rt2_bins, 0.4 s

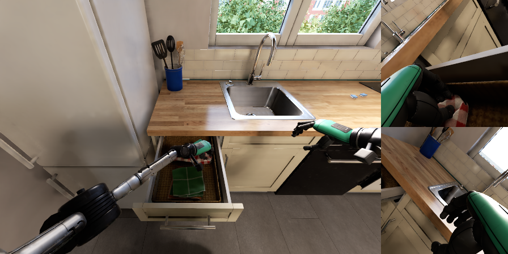R 467 -407 264, 34 16 -92, 84 39 38, 42, tips 15 18 124, 21 75 126, 4 75 125, -13 75 122, -28 78 109. L 571 -90 38, 21 -26 -94, -58 74 -34, 12, tips 15 -35 124, 21 -61 125, 4 -61 126, -13 -61 121, -28 -63 109. Base. Head 0 39. Camera 102 0 648, 75 0 -66, 0 -100 0

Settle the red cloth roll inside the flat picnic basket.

0 128 128 128 128 128 128 144 128 128 128 128 128 128 128 128 128 128 128 128 128 128 128 128 127 130 128 128 128 221 128 129 128 128 128 128 128 129 127 128 128 128 128 128 128 128 128 128 128 128
